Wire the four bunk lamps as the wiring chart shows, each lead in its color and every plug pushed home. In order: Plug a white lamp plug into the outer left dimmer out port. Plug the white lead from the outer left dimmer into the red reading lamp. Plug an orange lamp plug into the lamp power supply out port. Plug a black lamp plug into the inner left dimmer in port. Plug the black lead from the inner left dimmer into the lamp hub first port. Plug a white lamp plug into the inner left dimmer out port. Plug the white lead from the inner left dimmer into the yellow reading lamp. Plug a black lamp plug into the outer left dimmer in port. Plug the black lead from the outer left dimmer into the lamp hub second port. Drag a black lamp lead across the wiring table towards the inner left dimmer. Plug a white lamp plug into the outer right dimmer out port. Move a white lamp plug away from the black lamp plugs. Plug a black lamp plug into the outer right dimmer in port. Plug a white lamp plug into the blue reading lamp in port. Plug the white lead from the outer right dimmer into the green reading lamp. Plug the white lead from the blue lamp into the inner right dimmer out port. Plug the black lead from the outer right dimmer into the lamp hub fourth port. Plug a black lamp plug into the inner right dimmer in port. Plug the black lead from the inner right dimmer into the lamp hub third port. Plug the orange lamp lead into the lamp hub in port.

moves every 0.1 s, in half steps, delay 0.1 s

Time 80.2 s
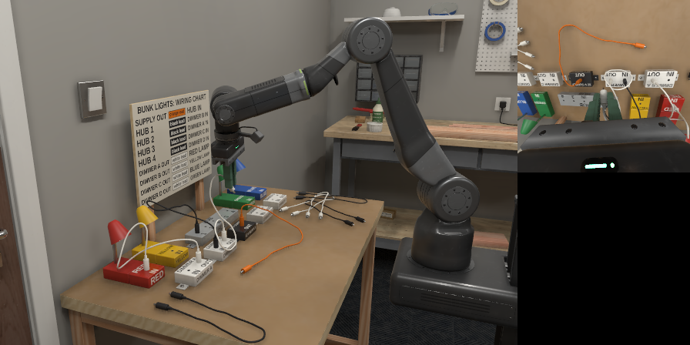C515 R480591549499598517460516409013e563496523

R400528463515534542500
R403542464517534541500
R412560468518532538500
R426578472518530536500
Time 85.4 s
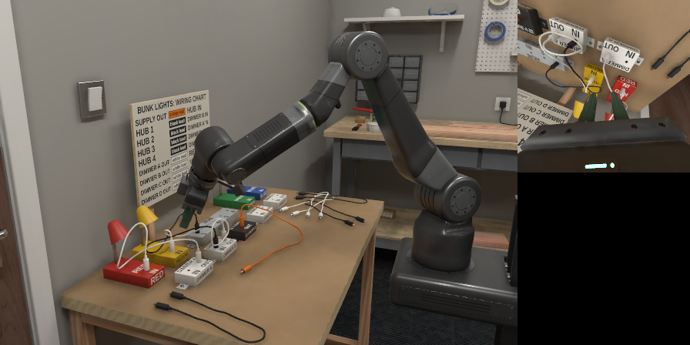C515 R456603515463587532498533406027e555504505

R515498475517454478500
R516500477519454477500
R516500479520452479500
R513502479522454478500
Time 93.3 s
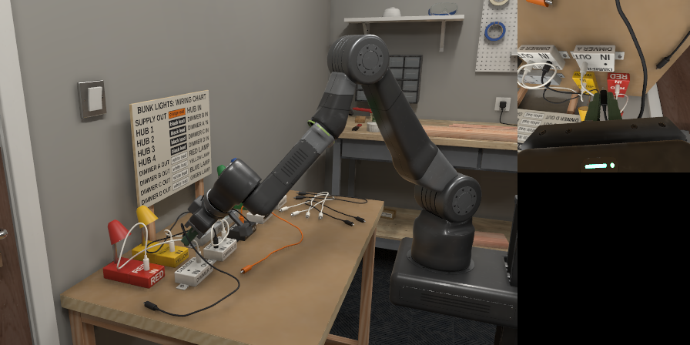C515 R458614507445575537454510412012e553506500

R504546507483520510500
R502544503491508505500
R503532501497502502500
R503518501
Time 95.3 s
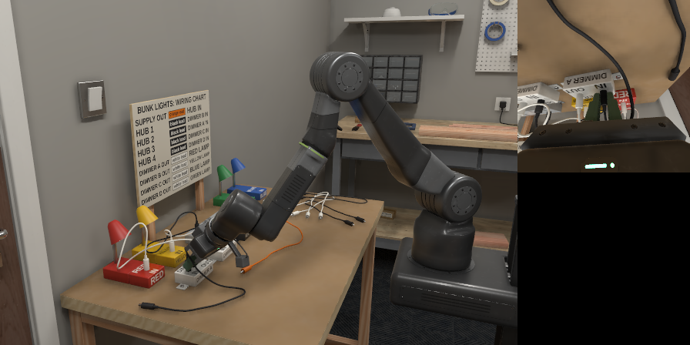C515 R458629508444575536446500416012e545514500

R502502503
R502500503
R501498502
hold
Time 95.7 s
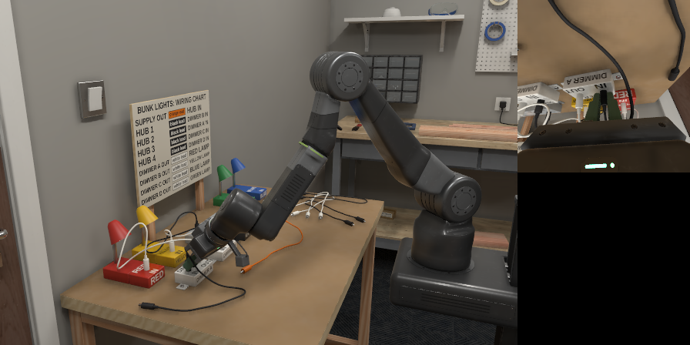C515 R458629508445575536446500416012e545514500

hold
R501498502500502500515
hold
hold
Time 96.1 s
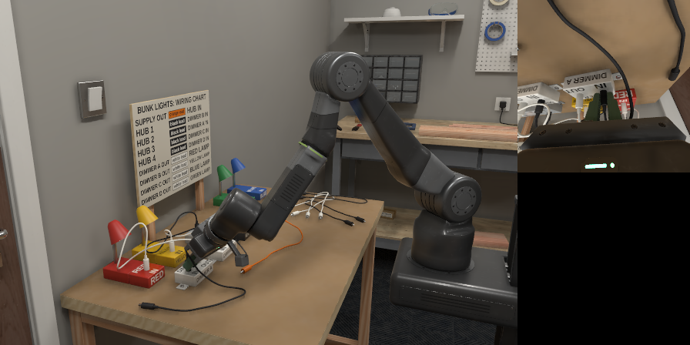C515 R458629508446576536445501416012e545514500

hold
hold
hold
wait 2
R518476492
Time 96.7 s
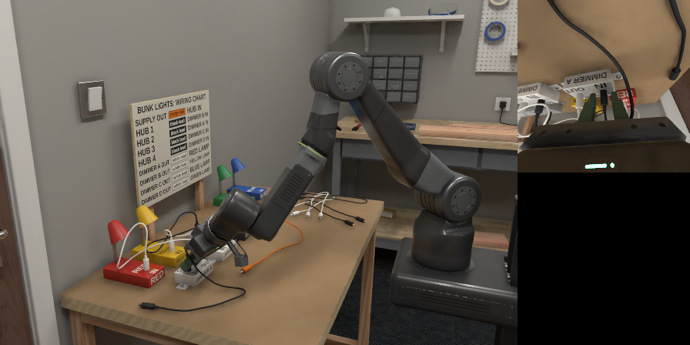C515 R458629508446576536445501416027e545514500

R535452480500498500500
R542428473502490499500
R543420470505482493500
R531430473510468485500
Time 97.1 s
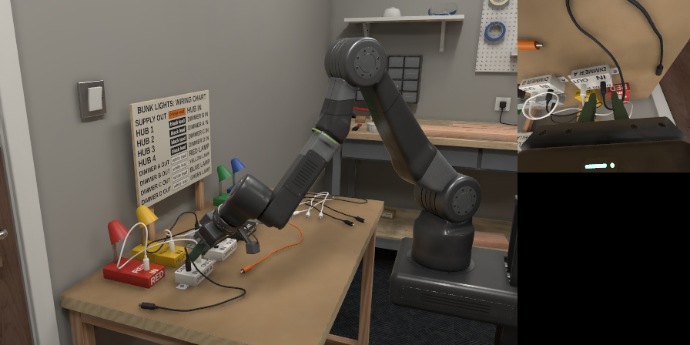C515 R466616503445576534451503413027e557504499

R518448476514456480500
R508462479516452479500
R507470480517452478500
R505478481519452477500
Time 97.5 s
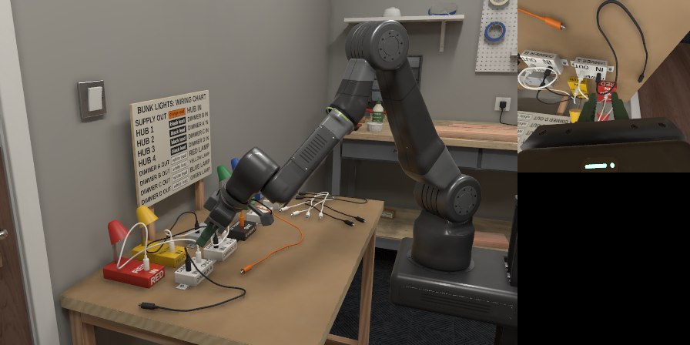C515 R468607498447581524486519403027e565498500

R502484480520452479500
R499488482521452481500
R499492482523454480500
R497496483525454479500
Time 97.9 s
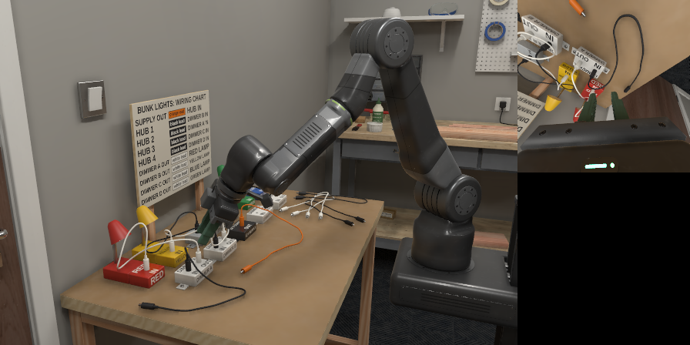C515 R468604494452586519520532407027e566497500

R495498484526454480500
R496500486526454480500
R497502488526454480500
R496502489528456481500
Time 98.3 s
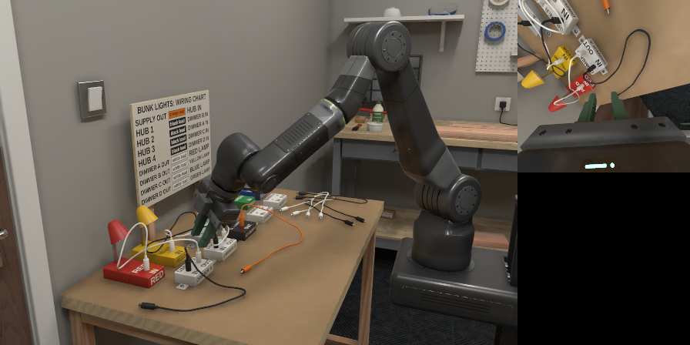C515 R467604490459589520555542428027e564499497

R495502487530456485500
R495506487530456485500
R493506488533456485500
R492508491534456487500
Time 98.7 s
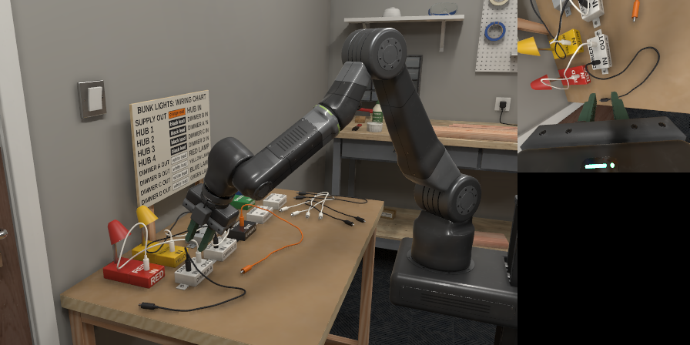C515 R465606487462588529582546467027e560504492

R491508489532456488500
R491510489532458491500
R491510489533458493500
R491512489533456493500
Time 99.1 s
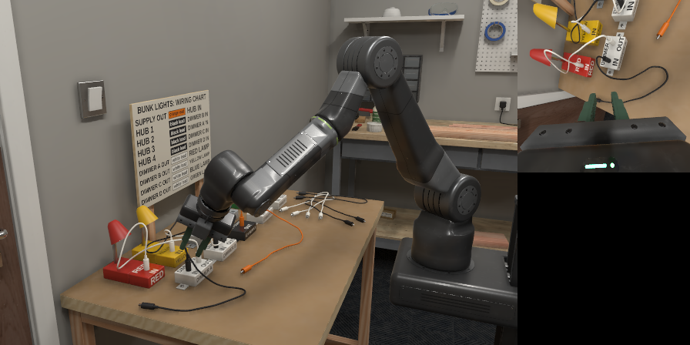C515 R463608484458583537590542507027e558507488

R490514487532454495500
R488514488530454496500
R488516488530454496500
R486520487530454499500
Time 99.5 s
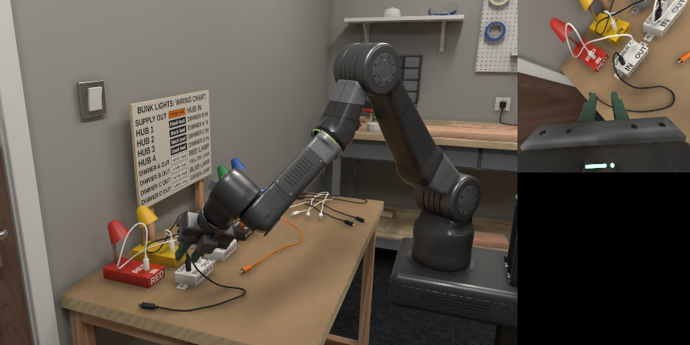C515 R460611482449576540584534542027e556510486

R486522487530452499500
R484524488528452500500
R484526488527452503500
R482528489527452503500
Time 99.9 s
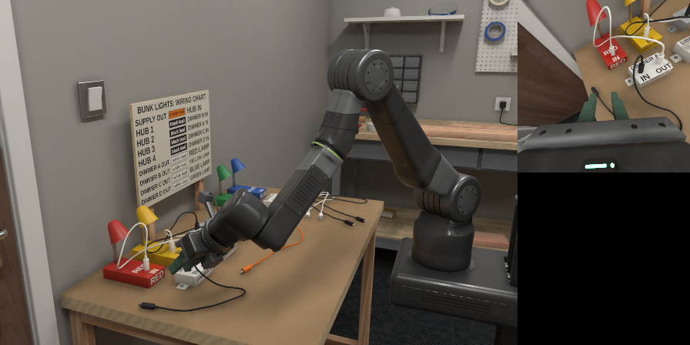C515 R456618478434567534559517579027e552513485

R481530488527452503500
R482532492523454503500
R483532494518460503500
R485532497511472503500
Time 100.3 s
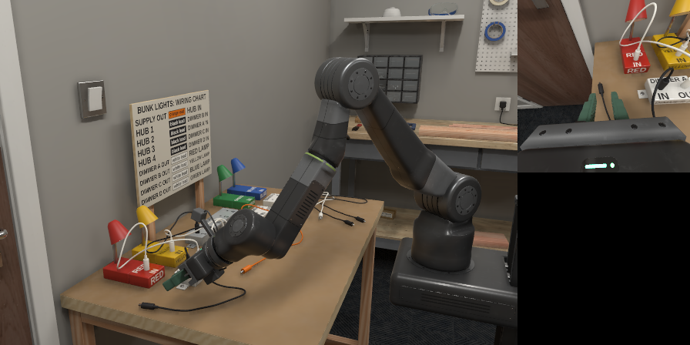C515 R452624476424561523532503595027e547517488

R488530500505484501500
R494516501
R498502501
hold
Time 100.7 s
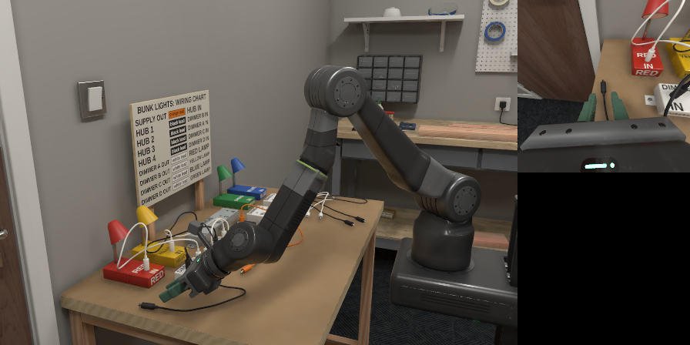C515 R450630476422559518522499598027e542521491

hold
R484506505
R468514509
R462520511
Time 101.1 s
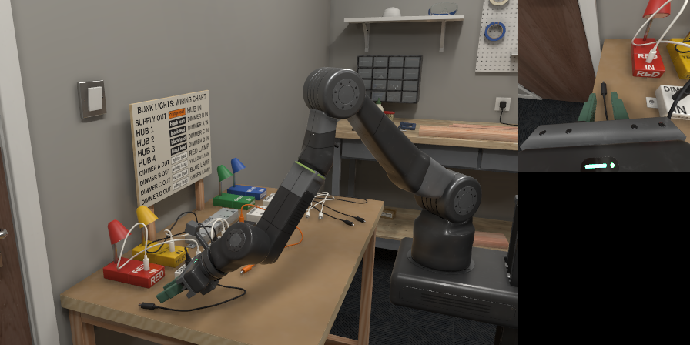C515 R447631476422559518522499598027e541522491

R464520510
R472524507
R482524506
R495516503
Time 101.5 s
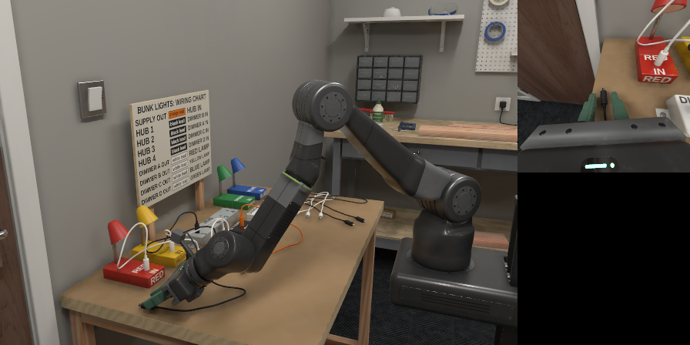C515 R440636478422560518522499598027e536528492

hold
hold
R501496502501500502473
hold
hold
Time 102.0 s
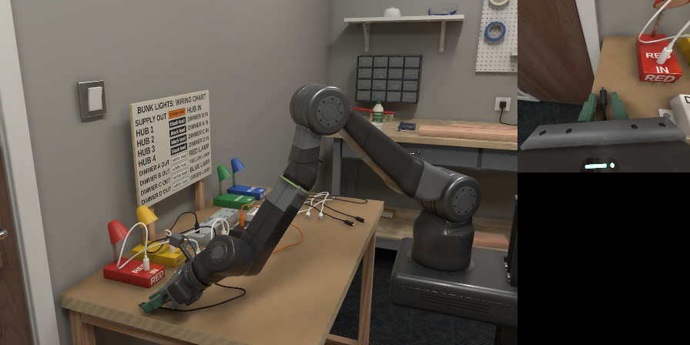C515 R439638478421559518522499598027e534530492

hold
R503498501
hold
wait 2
R502472503499502498500
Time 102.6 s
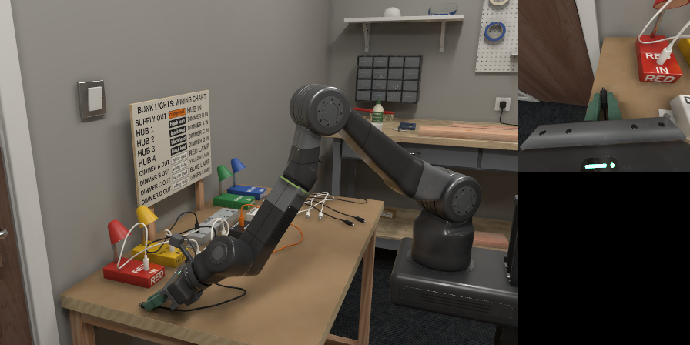C515 R439638478421559518522499598012e534530492

R503444510498506497500
R507428519497516490500
R509428527495524484500
R511430535493530481500
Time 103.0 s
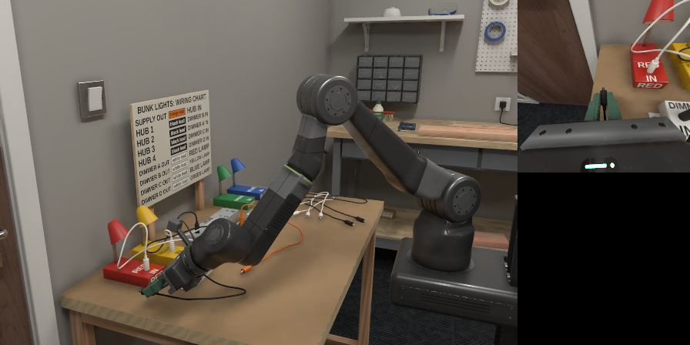C515 R439628480425562522527500596012e539524492

R514430548491536477500
R517430557489540474500
R521436564484542472500
R522440570481544472500
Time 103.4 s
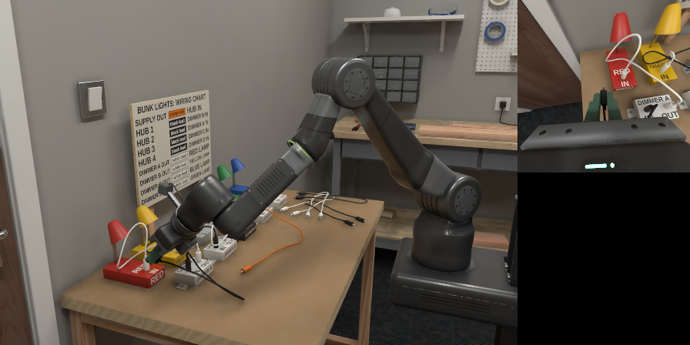C515 R442611492446577534554500584012e547515492

R521442576479544473500
R522448577476544475500
R522456582475546477500
R523460584475546480500
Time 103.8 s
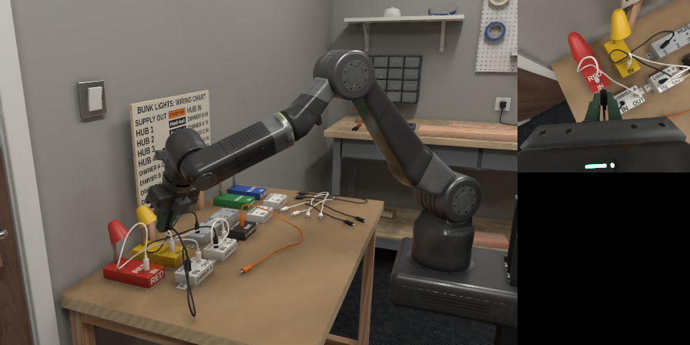C515 R446600508473591533578500562012e546513501

R523466584471544482500
R522468585470544485500
R521474583470544488500
R521480583469544490500
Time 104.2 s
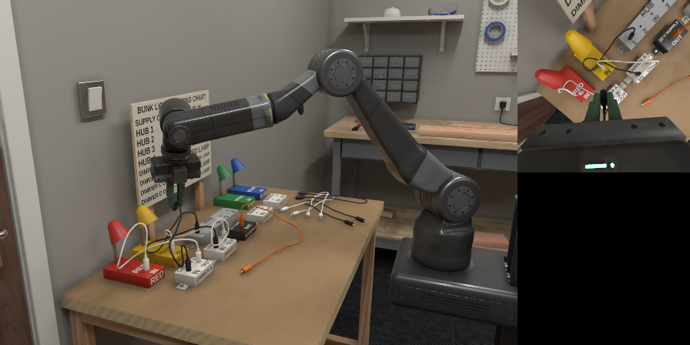C515 R450593526494598517595500533012e543513514

R521486583468544493500
R521490583467544496500
R520496581468544500500
R520502581467544503500
